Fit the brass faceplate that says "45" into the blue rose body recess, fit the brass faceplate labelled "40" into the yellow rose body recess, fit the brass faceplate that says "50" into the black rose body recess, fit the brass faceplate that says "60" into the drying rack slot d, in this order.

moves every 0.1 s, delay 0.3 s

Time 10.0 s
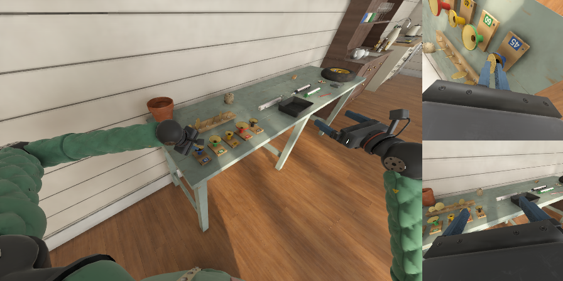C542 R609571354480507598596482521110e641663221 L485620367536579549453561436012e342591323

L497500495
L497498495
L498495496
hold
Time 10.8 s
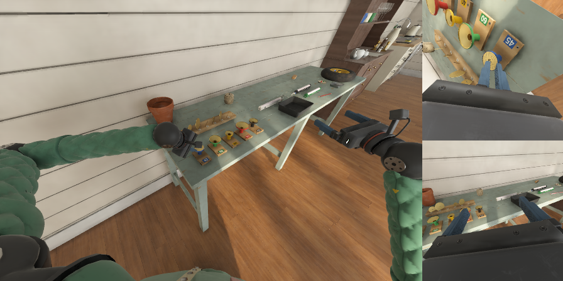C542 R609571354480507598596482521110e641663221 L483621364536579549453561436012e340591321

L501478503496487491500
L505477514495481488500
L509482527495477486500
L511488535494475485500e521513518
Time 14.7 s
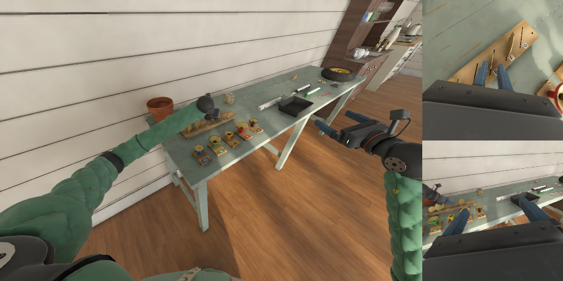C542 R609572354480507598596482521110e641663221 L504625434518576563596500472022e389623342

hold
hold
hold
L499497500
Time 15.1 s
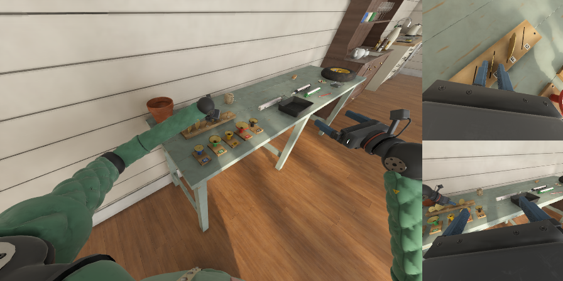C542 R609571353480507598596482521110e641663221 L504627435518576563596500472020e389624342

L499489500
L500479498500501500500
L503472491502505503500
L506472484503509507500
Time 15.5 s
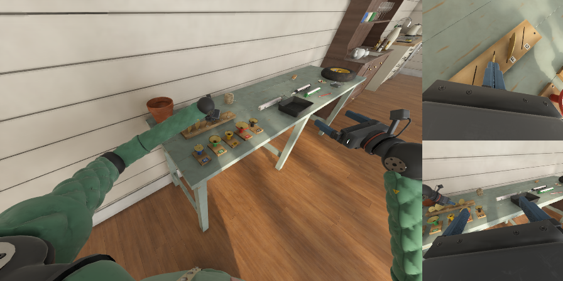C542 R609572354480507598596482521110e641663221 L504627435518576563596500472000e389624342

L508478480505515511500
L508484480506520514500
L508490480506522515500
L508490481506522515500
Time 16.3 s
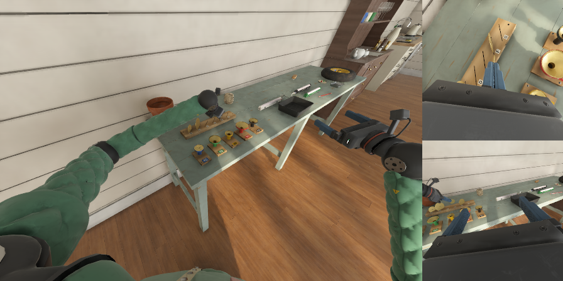C542 R608572354480507598596482521110e641663221 L510613424523574564576528441000e385612347

L509494478507522515500
L509494478507522515500
L509495479506521515500
L510496478506522516500
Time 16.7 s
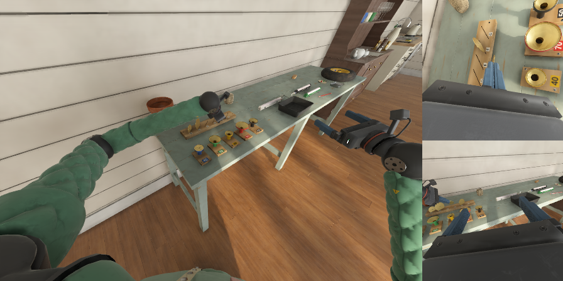C542 R609572354480507598596482521110e641663221 L514611416527573563546548425000e382604349

L509497478506522515500
L509498477507522515500
L510499477506522515500
L510502478506521514500
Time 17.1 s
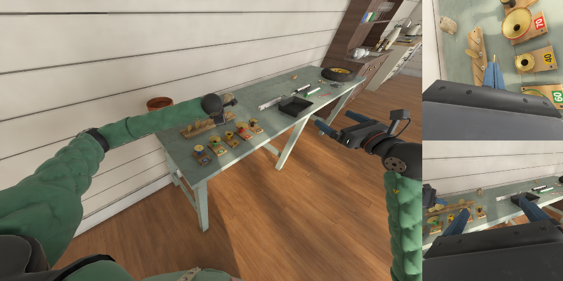C542 R609572354480507598596482521110e641663221 L518609407530573562508563422000e381597351

L509507483504515510500
L506511489502507505500
L503508495
L501502498500501500500
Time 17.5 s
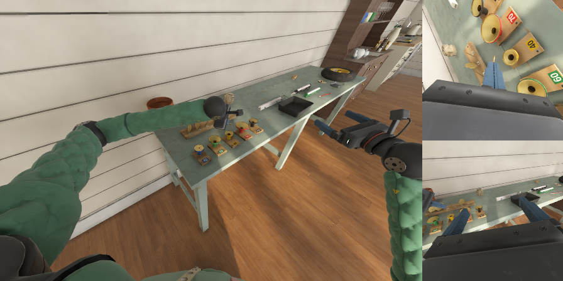C542 R609572354480507598596482521110e641663221 L522610398533574559470568433000e381591354

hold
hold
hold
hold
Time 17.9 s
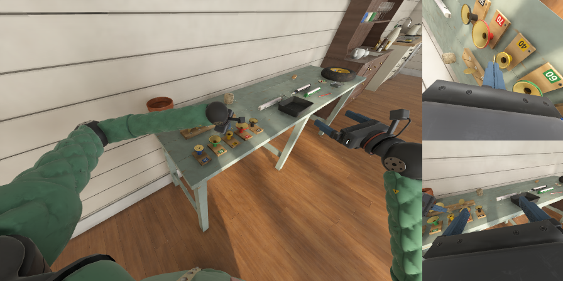C542 R608572354480507598596482521110e641663221 L524613395534574558463567436000e382591354

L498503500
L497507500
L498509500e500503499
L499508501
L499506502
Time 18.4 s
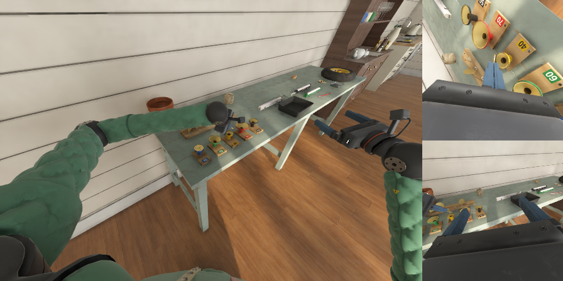C542 R608572354480507598596482521110e641663221 L524614395534574558463567436000e381592354

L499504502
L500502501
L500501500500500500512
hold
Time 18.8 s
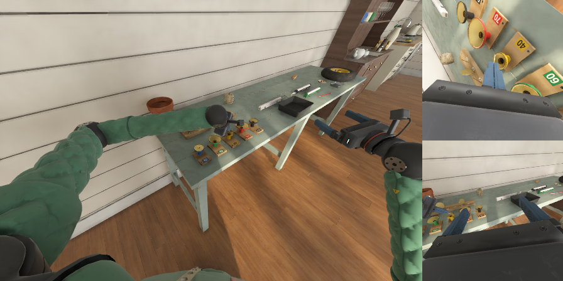C542 R609571354480507598596482521110e641663221 L524617396534574558463567436000e381592353

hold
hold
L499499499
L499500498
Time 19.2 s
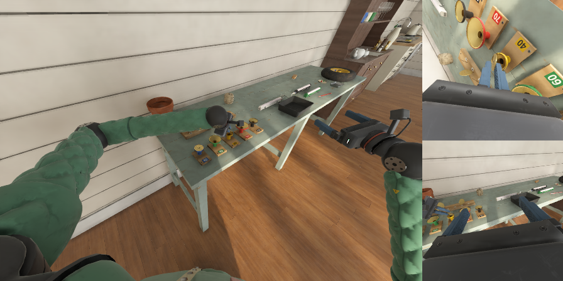C542 R608571354480507598596482521110e641663221 L524618396534574558463567436012e381593353

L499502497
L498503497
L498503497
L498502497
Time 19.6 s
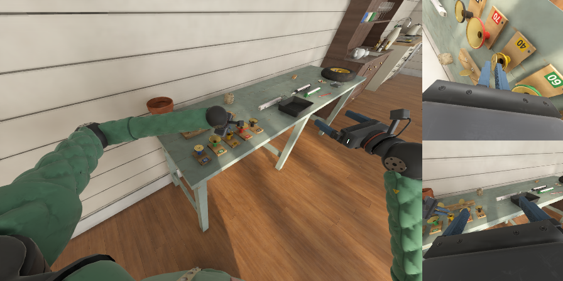C542 R608571354480507598596482521110e641663221 L524619396534574558463567436012e381593353

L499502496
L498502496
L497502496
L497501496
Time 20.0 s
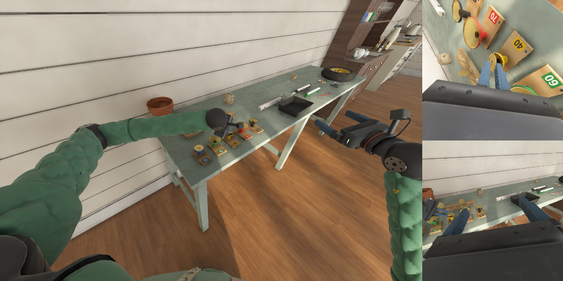C542 R609571354480507598596482521110e641663221 L524620395534574558463567436012e381594352

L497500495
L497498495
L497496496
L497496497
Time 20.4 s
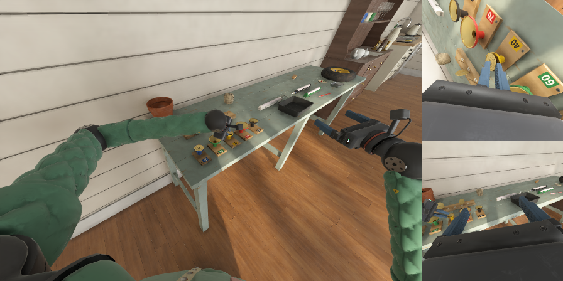C542 R609571354480507598596482521110e641663221 L523622394534574558463567436012e380595352

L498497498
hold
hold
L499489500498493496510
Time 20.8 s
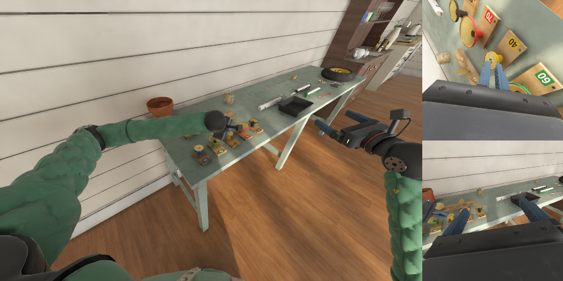C542 R609571354480507598596482521110e641663221 L523621392534574558463567436012e379595352

L497480500496487491500
L488477500495482487500
L477481502494479486500
L470486503493478485500
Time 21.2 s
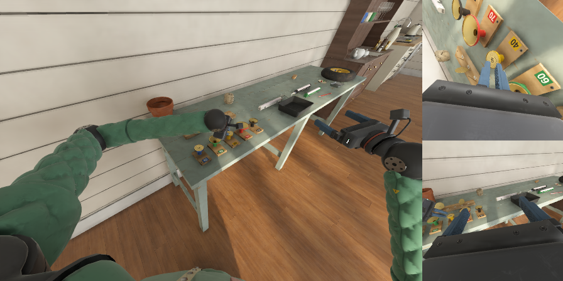C542 R609571354480507598596482521110e641663221 L522618393533574559469567432012e380595352

L467490503493477484500
L466495503493477485500
L465496503493477485500
L466497503493478485500e479508482
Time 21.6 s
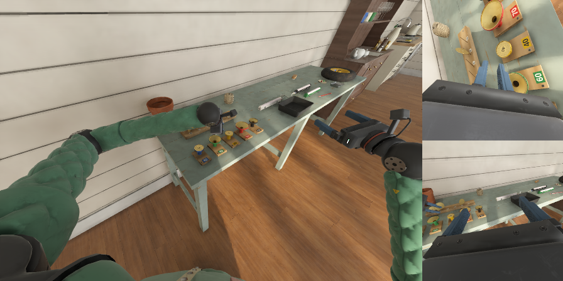C542 R608571354480507598596482521110e641663221 L513612394531573561505563422022e375598348

L466498503494478485500
L465498503494477485500
L465499503493477484500
L466500503493478485500
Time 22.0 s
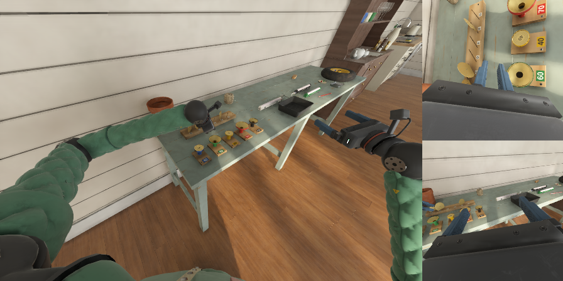C542 R609571354480507598596482521110e641663221 L499610395526574562543549424022e367602341

L466501504493478485500
L467502505493478485500
L467504506493478485500
L467508508494479486500
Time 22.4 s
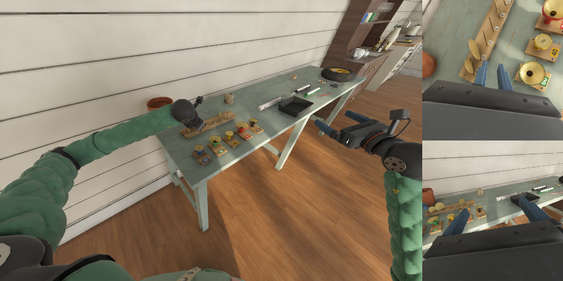C542 R609571354480507598596482521110e641663221 L485611397522575563575528440022e358606332

L469511510495481488500
L479514512497488492500
L491514511499495497500
L498509507
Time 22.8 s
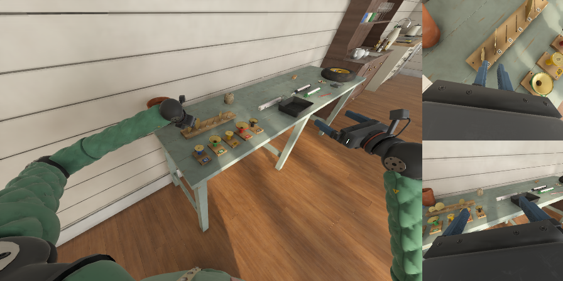C542 R609571354480507598596482521110e641663221 L471614401519576562593505465022e351609323

hold
hold
hold
hold
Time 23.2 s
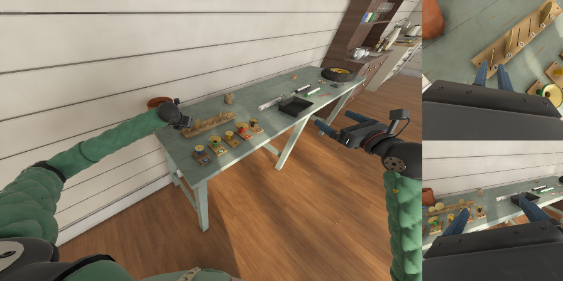C542 R609571354480507598596482521110e641663221 L468619405518577561596500472022e348611319

hold
L501499499
hold
L501498499
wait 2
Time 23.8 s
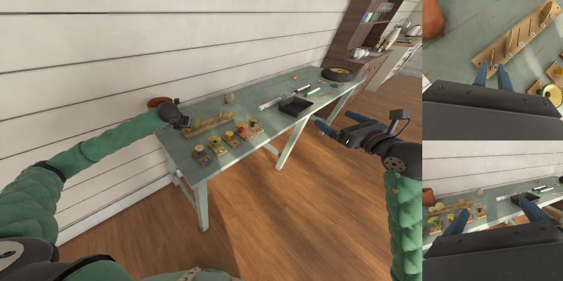C542 R609571354480507598596482521110e641663221 L468619405518577561596500472022e349612320

L501504503
L502508507
L503511509e506504504
L503510508
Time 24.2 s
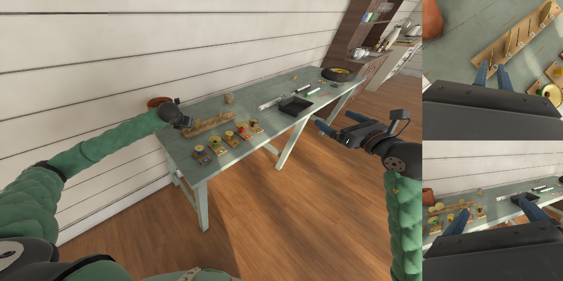C542 R609571354480507598596482521110e641663221 L468619405518577561596500472022e349612320

L502507506500500500500
L501505504
hold
L500500500500500500478
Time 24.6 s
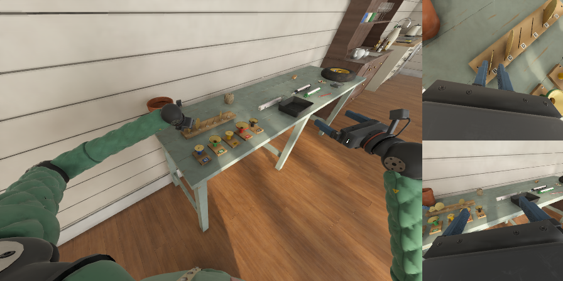C542 R609571354480507598596482521110e641663221 L469623408518577561596500472022e350613321

hold
hold
hold
L500497499
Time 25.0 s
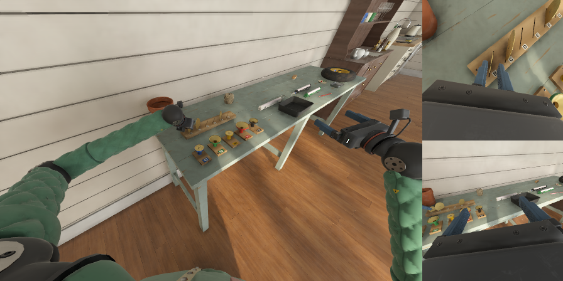C542 R609571354480507598596482521110e641663221 L469625410518577561596500472020e351614321

L500489499
L500478499
L501463499501503501500
L505453500502506504500
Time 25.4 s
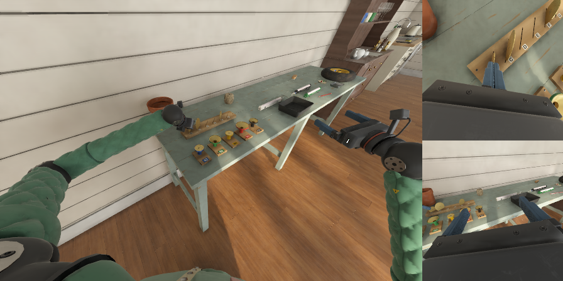C542 R609571354480507598596482521110e641663221 L469624410518577561596500472000e351613321

L517454502505512508500
L531462504507518512500
L542472506508522514500
L547481507508523515500
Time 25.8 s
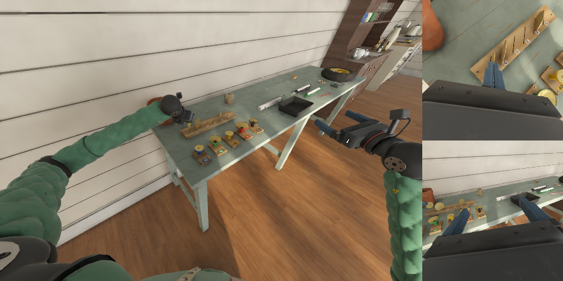C542 R609571354480507598596482521110e641663221 L470611410518577561595503468000e352609325

L550489506508523515500
L549494506508523514500
L549497505508523514500e531490525
L549499505508522514500e533488525
